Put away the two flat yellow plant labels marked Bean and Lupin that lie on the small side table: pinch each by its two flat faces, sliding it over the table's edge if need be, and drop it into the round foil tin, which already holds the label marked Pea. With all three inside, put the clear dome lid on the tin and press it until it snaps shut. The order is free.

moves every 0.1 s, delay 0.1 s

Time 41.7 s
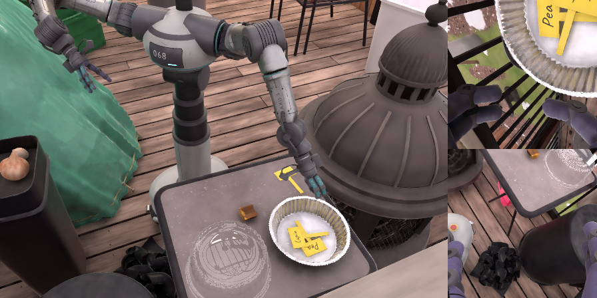C546 R420633446565567464484466407083t500450596i508549597m492549597e373598513 L560670380541574447492561579026t500519584i508482584m492482585e525597436

L499509527513525507500
R501499501 L497507532515530507500
L497503531516530506500
L497500530517530504500e504492508
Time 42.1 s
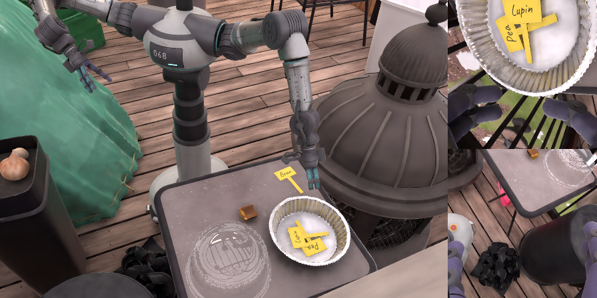C546 R420633446565567464484466407083t500450596i508549597m492549597e373598513 L559673391515586451518546587026t500519584i508482584m492482585e537593444

L497499530517530502500e491492500
L497500530516530500500e485495494
L497503530516529498500e483499491
L496519528516528496500e487510486
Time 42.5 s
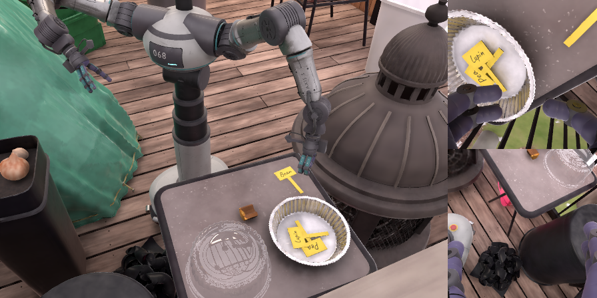C546 R420633446565567464484466407083t500450596i508549597m492549597e373598513 L557673405496596473556525579026t500519584i508482584m492482585e536590445

L496537527515527495500e492522481
L496548525513526494500e497530480
L497549522511523494500e500533483
L498531514507513496500e500523490
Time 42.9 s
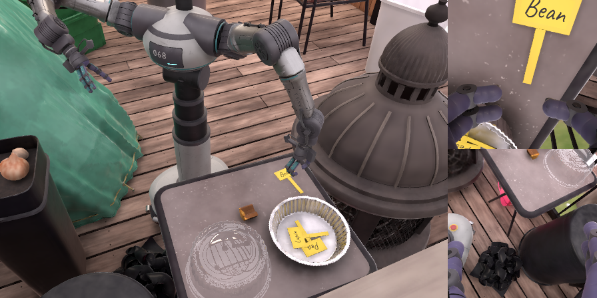C546 R420633446565567464484466407083t500450596i508549597m492549597e373598513 L556690417498600495584504553026t500519584i508482584m492482585e532598438

L499510505502504499500e499507497
hold
L500499500500500500500
L501503500t500499500i500501500m500501500
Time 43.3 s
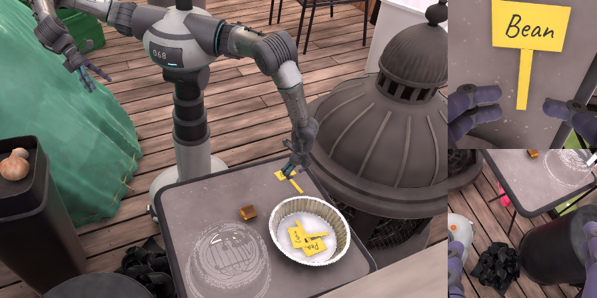C546 R420633446565567464484466407083t500450596i508549597m492549597e373598513 L555695419500600499588501547026t500519584i508482584m492482585e532604435

L501517501
L501530501501500500500
L501526501
L500515501
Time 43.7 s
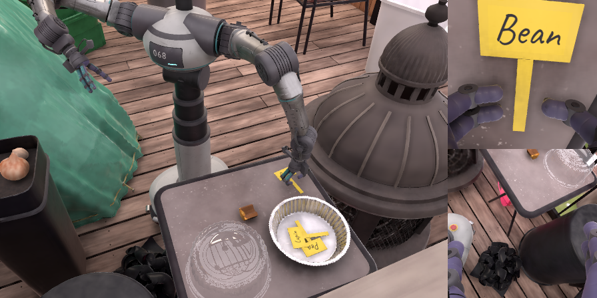C546 R420633446565567464484466407083t500450596i508549597m492549597e373598513 L556704420500600500588500547024t500518584i508482584m492483584e533610434

L500506500
hold
L500501500t500500501i500500501
Lm500499501
Lt500499501i500501501m500501501
Lt500496501i500504501m500504501
hold
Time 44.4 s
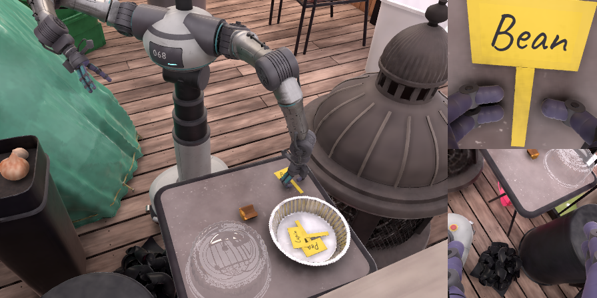C546 R420633446565567464484466407083t500450596i508549597m492549597e373598513 L556706420500600500588500547024t500518583i508483584m492483584e534614433

Lt500496500i500505500m500505500
Li500505500m500505500
Lt500498500i500505500m500505500
Lt500498501i500504501m500504501
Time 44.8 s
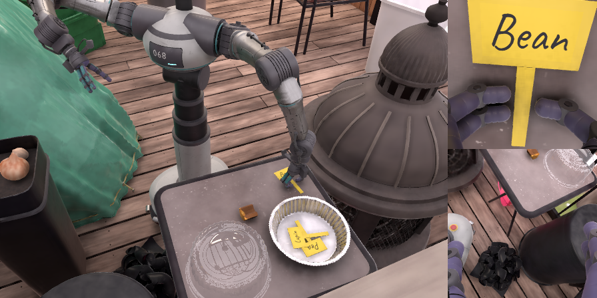C546 R419633446565567464484466407083t500450596i508549597m492549597e373598513 L556706420500600500588500547014t500514583i508488584m492488584e534614433

Lt500497501i500504501m500504501
Lt500497501i500504501m500504501
Lt500496500i500505500m500504500
Lt500499499i500501499m500501499
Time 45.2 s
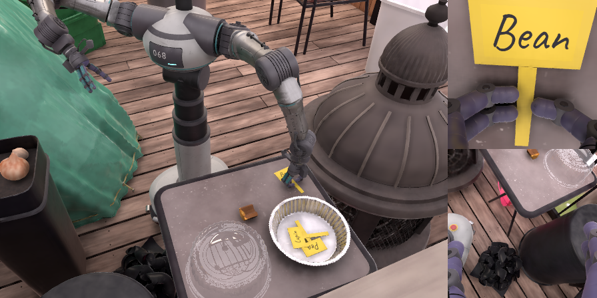C546 R419633446565567464484466407083t500450596i508549597m492549597e373598513 L556706420500600500588500547007t500511584i508492585m492493585e534614433

Lt500497498i500502498m500502498
hold
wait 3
L497500504500486500500
L494499508500472500500
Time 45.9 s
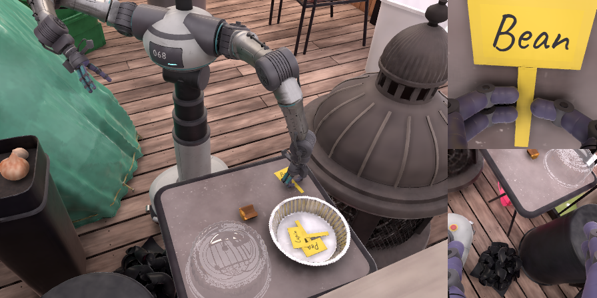C546 R420633446565567464484466407083t500450596i508549597m492549597e373598513 L556706420500600500588500547008t500511583i508492584m492493584e534614433

L492499509500467500500e497495500
L492499509500466500500e497495500
L492499509500466500500e496497499
L492499509500467500500t500497499i500503499m500504499e496497499
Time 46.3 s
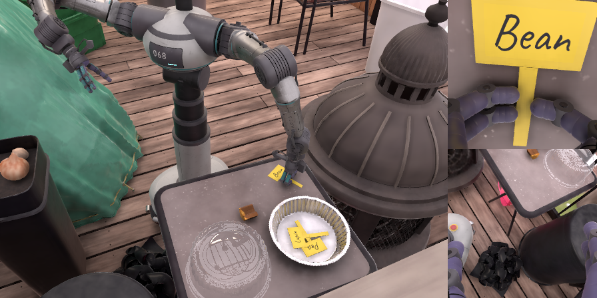C546 R420633446565567464484466407083t500450596i508549597m492549597e373598513 L553706423500600500558500581007t500511583i508492584m492492584e533612433

L493499509500467500500e498496500
L493499509500467500500e500496501
L492500509500467500500e500496501
L492500510501466500500t500495498i500503499e500497501
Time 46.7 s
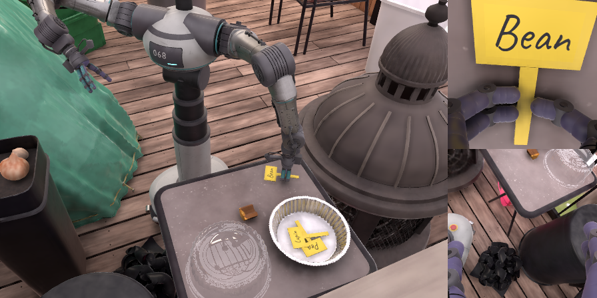C546 R420633446565567464484466407083t500450596i508549597m492549597e373598513 L549705427500600500511500599007t500511584i508493584m492493584e531610433

L492499509500466500500
L492499509500467500500
L492499509500467500500
L492499509500467500500e502497502
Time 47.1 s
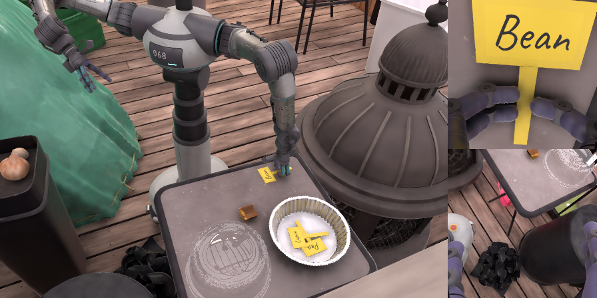C546 R420633446565567464484466407083t500450596i508549597m492549597e373598513 L546705431500600500460500592007t500511584i508493585m492493585e533608434

L493499510500467500500e495500498
L493499509500467500500
L491499510500467500500
L490500512500468500500
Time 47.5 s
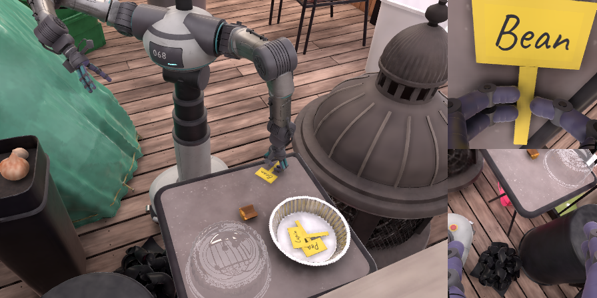C546 R420633446565567464484466407083t500450596i508549597m492549597e373598513 L543705435500600500425500566007t500511584i508493585m492493585e532607434

L486500516500475500500
L484500519500483500500
L490500513500492500500
L497500505500498500500
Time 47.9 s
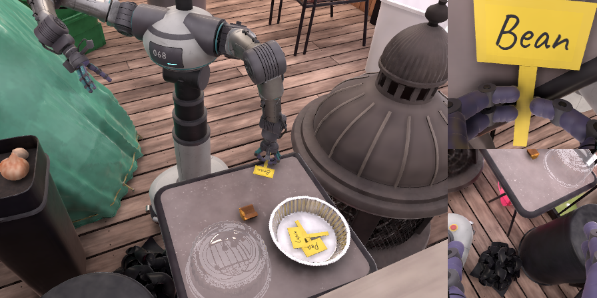C546 R420633446565567464484466407083t500450596i508549597m492549597e373598513 L537705442500600500403500526007t500510584i508493585m492493585e525608432

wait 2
Lt500497498i500503499
Lt500499499i500501499m500501499
Lt500501500i500499500m500499500
hold
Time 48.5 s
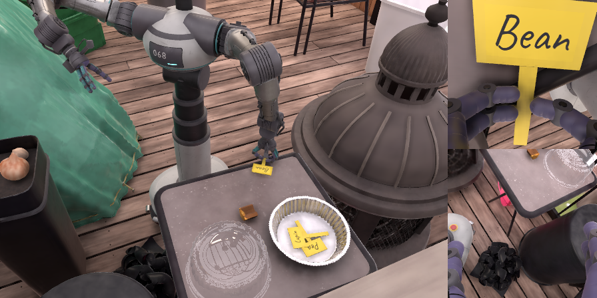C546 R420633446565567464484466407083t500450596i508549597m492549597e373598513 L536705443500600500403500524007t500511584i508493585m492493585e524609431

Lt500501500i500498500m500498500
Lt500502500i500498500m500498500
Lt500504500i500496500m500496500
Lt500506500i500493500m500493500
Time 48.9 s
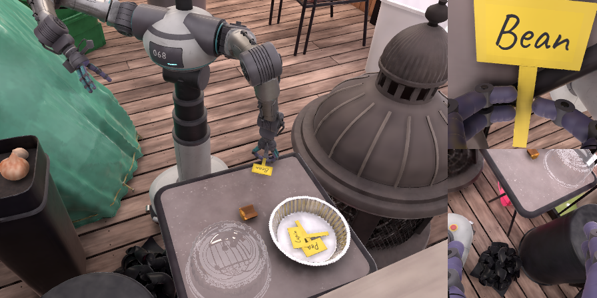C546 R420633446565567464484466407083t500450596i508549597m492549597e373598513 L536705443500600500403500525010t500512584i508491585m492491585e524609431

Lt500507501i500491500m500491500
Lt500504500
Li500496500m500496500
hold
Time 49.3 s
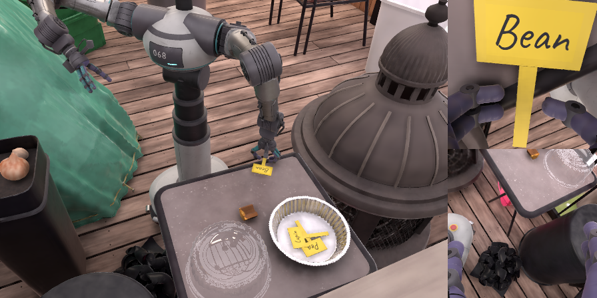C546 R420633446565567464484466407083t500450596i508549597m492549597e373598513 L536705443500600500403500525025t500519584i508482585m492482585e524609431

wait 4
L500499500
L500498500
L499496501500500498500
L498494504497500488500e459506493
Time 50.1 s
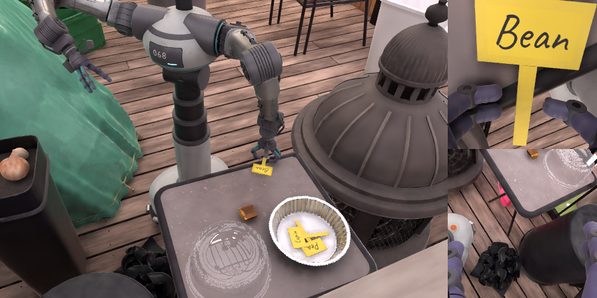C546 R420633446565567464484466407083t500450596i508549597m492549597e373598513 L536704443500600500403500524026t500519584i508482585m492482585e524609431

L499492508493501476500e422519492
L498493510491502470500
L498496510491503470500
L498499510491503470500
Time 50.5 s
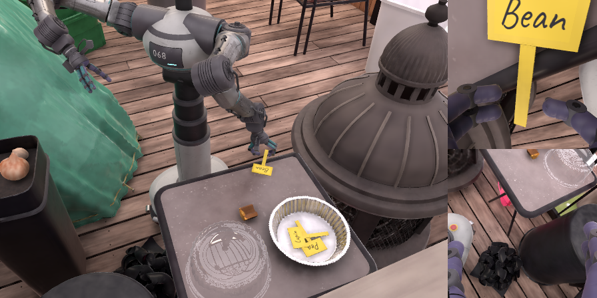C546 R419633446565567464484466407083t500450596i508549597m492549597e373598513 L536701446535593490410536525026t500519584i508482585m492482585e496616430

L498500509490502470500e438539540
L498502507490502473500e464527530
L499503506492502476500e486518515
L500503504492501476500e497517507
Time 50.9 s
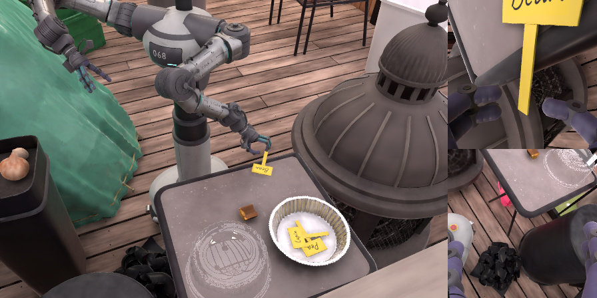C546 R419633446565567464484466407083t500450596i508549597m492549597e373598513 L535701449566572477431570521026t500519584i508482585m492482585e470632444

L501504502491501473500e502523505
L504505500492501472500e509528501
L510505499493500475500e518529495
L512503498495500481500e520524494
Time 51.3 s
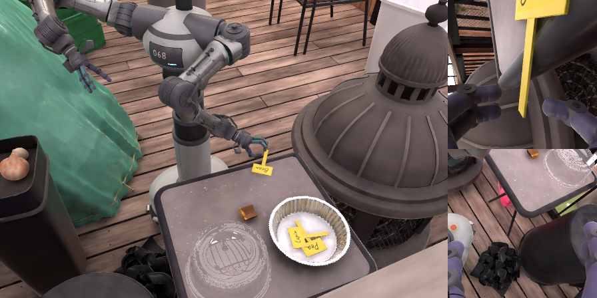C546 R419633446565567464484466407083t500450596i508549597m492549597e373598513 L537703450588534468468594511026t500519584i508482585m492482585e471642446

L507501499497500490500e512512497
hold
hold
hold
Lt500496500i500503500m500503500
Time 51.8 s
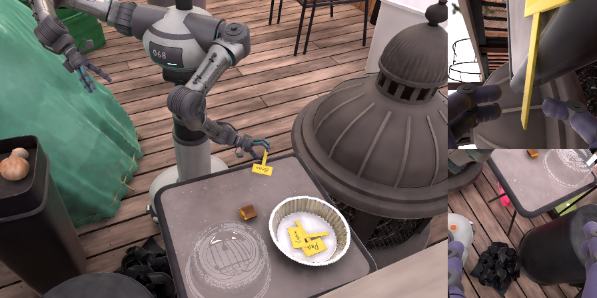C546 R420633446565567464484466407083t500450596i508549597m492549597e373598513 L539704450592521467480598507026t500519584i508482585m492482585e476648445

Lt500494500i500505500m500505500
Li500505500m500505500
Li500505500m500505500
Lt500498500i500505500m500505500
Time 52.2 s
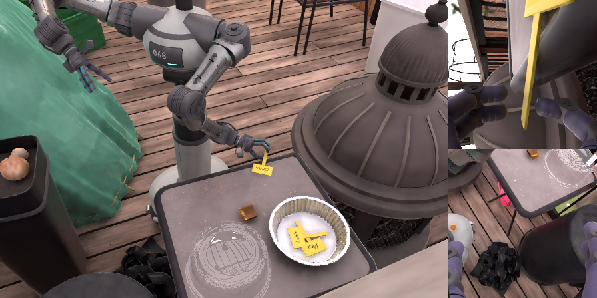C546 R420633446565567464484466407083t500450596i508549597m492549597e373598513 L539704450592521467480598507017t500514584i508486585m492486585e476648445

Li500505500m500505500
Lt500497500i500505500m500505500
Lt500497500i500505500m500505500
Lt500496500i500505500m500505500
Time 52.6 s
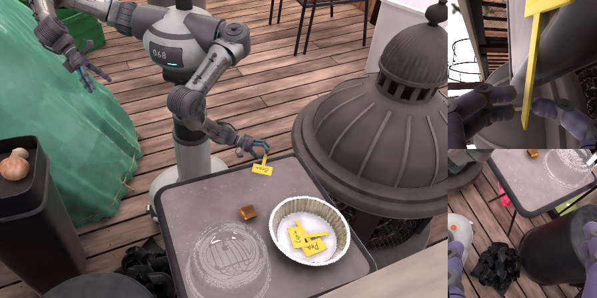C546 R420633446565567464484466407083t500450596i508549597m492549597e373598513 L539704450592521467480598507009t500511584i508492585m492492585e476648445

Lt500496500i500505500m500505500
Lt500496500i500505500m500505500
Lt500496500
Lt500499499i500501499m500501499
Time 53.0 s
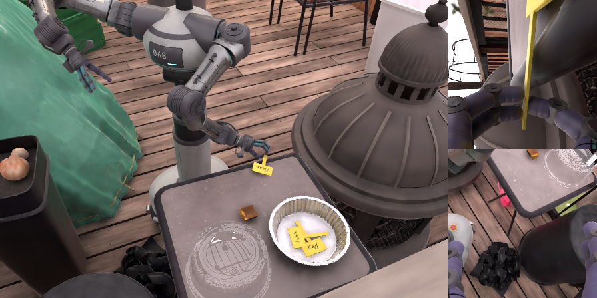C546 R420633446565567464484466407083t500450596i508549597m492549597e373598513 L539704450592521467480598507000t500508585i508496586m492497586e476648445

Lt500497496i500503497m500503497
Lt500495495i500505496m500504496
hold
Lt500494497i500505497m500504498
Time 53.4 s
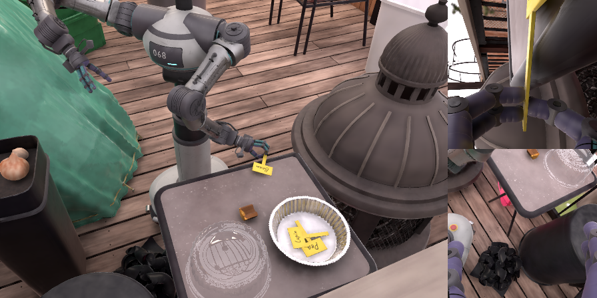C546 R420633446565567464484466407083t500450596i508549597m492549597e373598513 L539704450592521467480598507000t500507583i508497585m492497584e476648445

Lt500495497
hold
hold
L505478488e510479483
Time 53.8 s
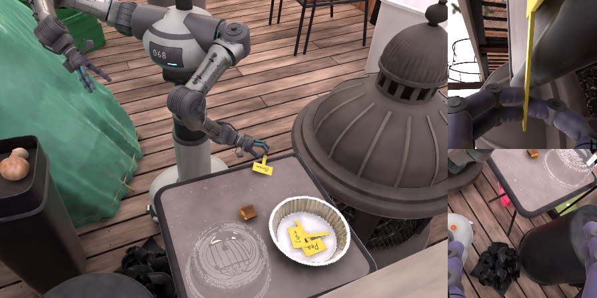C546 R420633446565567464484466407083t500450596i508549597m492549597e373598513 L539704450592521467480598507000t500507584i508497585m492498584e476648445

L509458475501502500500e517456471
L512456465504506504500e515448477
L515461459507511507500
L517464455510514508500
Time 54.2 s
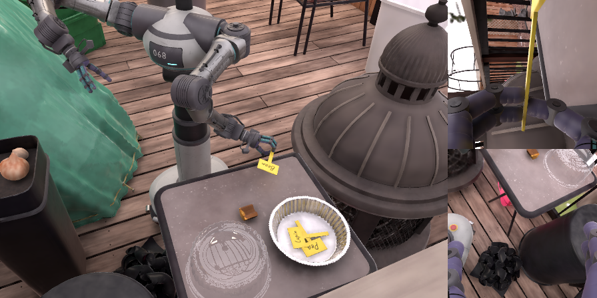C546 R420633446565567464484466407083t500450596i508549597m492549597e373598513 L543688437589526462477597512000t500507584i508497584m492497585e481633436

L518467453512516508500
L518473451513517508500
L519479449514518508500
L520487446515519507500
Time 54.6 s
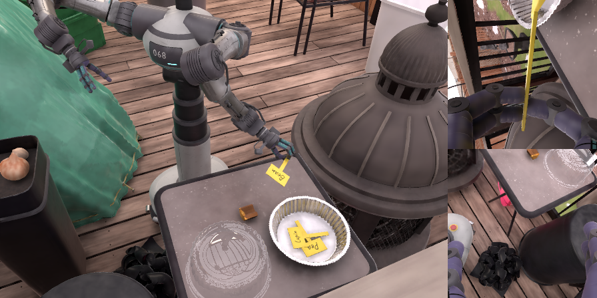C546 R420633446565567464484466407083t500450596i508549597m492549597e373598513 L551675416574545449471589536000t500507584i508497584m492497585e490611433

L521493445516519506500
L521498444516520505500
L520502444517520504500
L519504447516518502500
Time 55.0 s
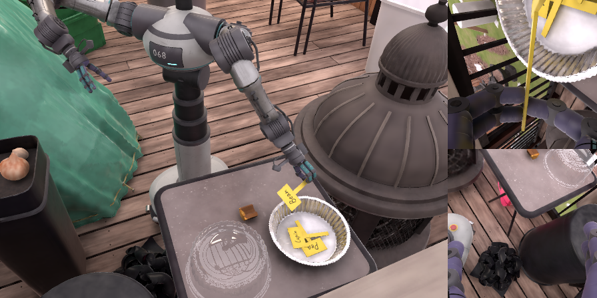C546 R420633446565567464484466407083t500450596i508549597m492549597e373598513 L559673395556561444477576560000t500507584i508497584m492497585e507601433

L517506450515517501500
L513504466510512501500
L507500487
L500499498500501500500
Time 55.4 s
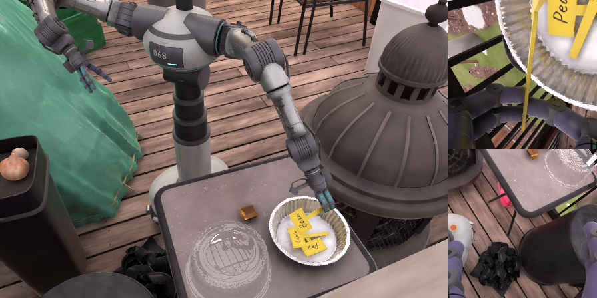C546 R420633446565567464484466407083t500450596i508549597m492549597e373598513 L566675374541574447492560579000t500507584i508497584m492497585e525607432

hold
L500500500500500500500
L500509500
L499522500
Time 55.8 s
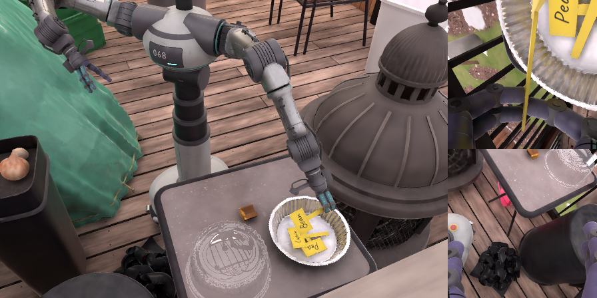C546 R420633446565567464484466407083t500450596i508549597m492549597e373598513 L566676374541574447493560579000t500507584i508497584m492497585e526607432

L500529500
L500530501
L500521502
L500508501
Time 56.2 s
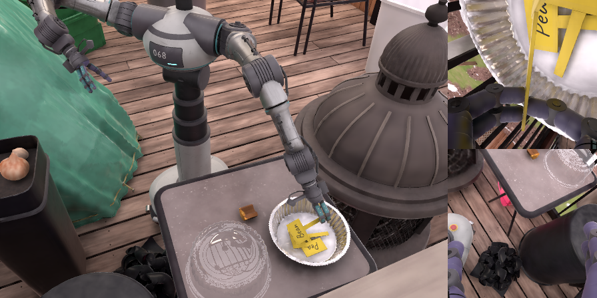C546 R420633446565567464484466407083t500450596i508549597m492549597e373598513 L566688374541574447493560579000t500507584i508497584m492497585e526616430

L500501500
hold
Lt500496497
Lt500498499i500502499m500502499
Lt500501500i500499500m500500501
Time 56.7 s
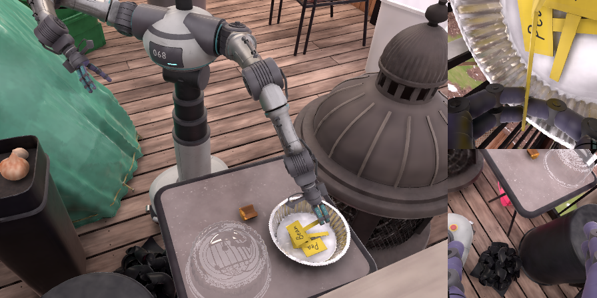C546 R420633446565567464484466407083t500450596i508549597m492549597e373598513 L566689374541574447493561579000t500507584i508497584m492497585e526618430

Lm500499500
Lt500501500i500499500
Li500499500m500499500
Lt500502500i500498500m500498500
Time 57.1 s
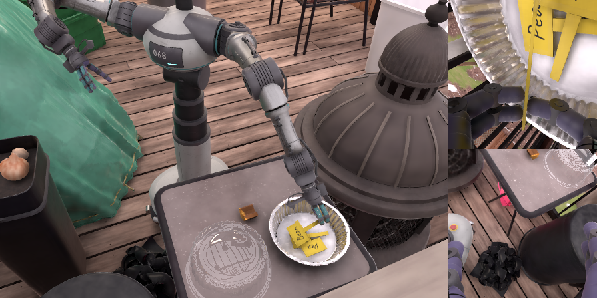C546 R420633446565567464484466407083t500450596i508549597m492549597e373598513 L566689374541574447493561579001t500508584i508496585m492496585e526618430

Lt500506500i500494500m500493500
Lt500509501i500490500m500489500
Lt500510500i500488500m500488500
Lt500506500
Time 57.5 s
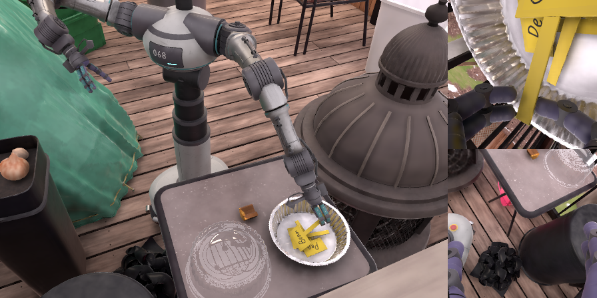C546 R420633446565567464484466407083t500450596i508549597m492549597e373598513 L566689374541574447493561579015t500515584i508489585m492489585e526618430

hold
hold
hold
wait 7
L498497503
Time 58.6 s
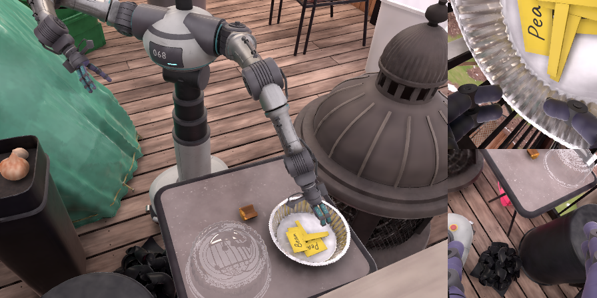C546 R420633446565567464484466407083t500450596i508549597m492549597e373598513 L566689374541574447493561579026t500520584i508482585m492482585e526618430

L495492508
L493488511
L493485511
L493478510
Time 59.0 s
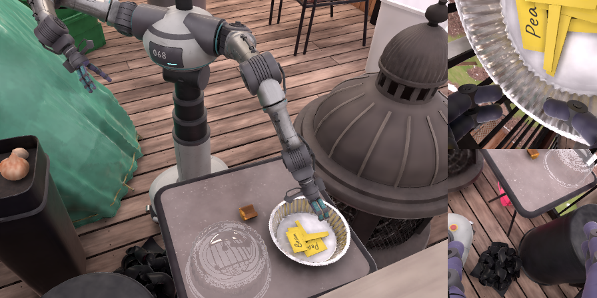C546 R420633446565567464484466407083t500450596i508549597m492549597e373598513 L564686377541574447493561579026t500520584i508482585m492482585e523613430

L493469508
L493463508
L494462507
L496473505
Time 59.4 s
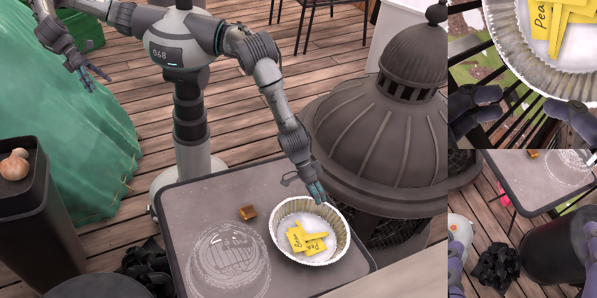C546 R420633446565567464484466407083t500450596i508549597m492549597e373598513 L561676380541574447493561579026t500520584i508482585m492482585e520600433

hold
L500498500
hold
hold
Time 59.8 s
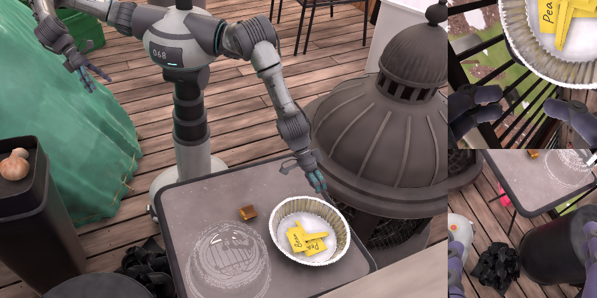C546 R420633446565567464484466407083t500450596i508549597m492549597e373598513 L560667382541574447493561579026t500520584i508482585m492482585e519595436

Lt500503503i500496503m500496503
Lt500518508i500481508m500480508
Lt500539505i500460505m500460505
Lt500544495i500453493m500453493
Lt500535486m500466488
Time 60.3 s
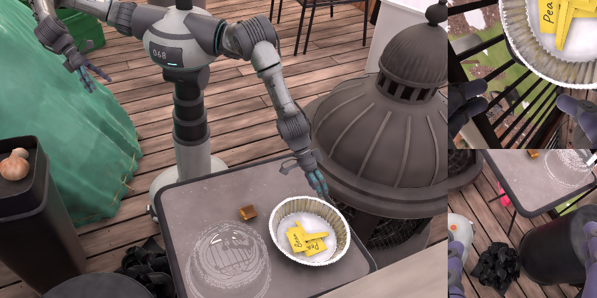C546 R420633446565567464484466407083t500450596i508549597m492549597e373598513 L560666382541574447493561579048t500530591i508471591m492471592e519595436

Lt500519486i500482488m500481487
Li500492493
hold
hold
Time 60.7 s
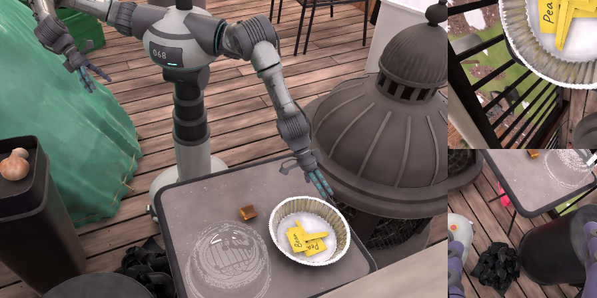C546 R420633446565567464484466407083t500450596i508549597m492549597e373598513 L560666382541574447493561579083t500569582i508430583m492428581e519595436

L480505495503502504500t500499501i500503503m500502502
L460510490505504508500t500495504i500507506m500506505
L453511488506504510500t500492506i500510508m500509507
L454510487507504510500t500491507i500511508m500510507
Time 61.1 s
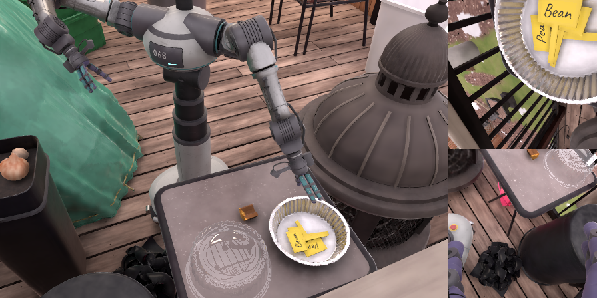C546 R420633446565567464484466407083t500450596i508549597m492549597e373598513 L554668381536578448492558581083t500568583i508429582m492428581e517595435

L453506487507505509500t500493506i500510507m500510507
L453504488507505509500t500495504i500504503m500505504
L453506488507504510500t500501500i500504503m500505504
L454510487507504510500t500498501m500503502
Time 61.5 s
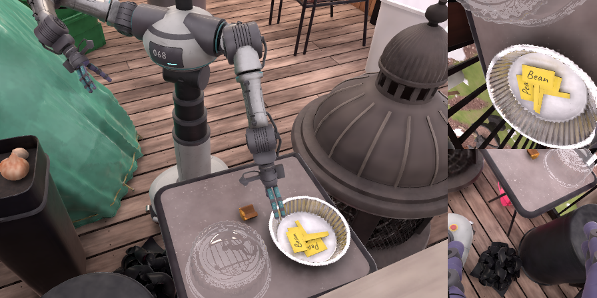C546 R420633446565567464484466407083t500450596i508549597m492549597e373598513 L530672375520588456490546588083t500559591i508441591m492441591e512598434

L456516488507504509500
L461520490507504507500
L476513494504503504500
L492504498501501502500
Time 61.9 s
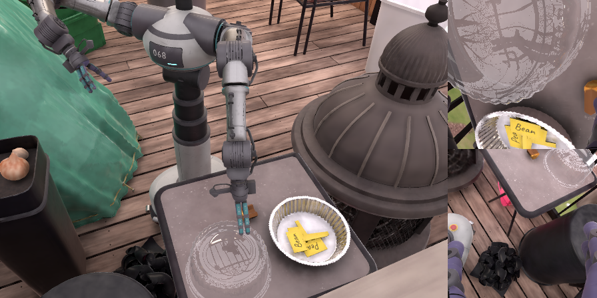C546 R420633446565567464484466407083t500450596i508549597m492549597e373598513 L511679370506594465490535593083t500557592i508443593m492444593e508607430

hold
hold
L501510501
L501519502
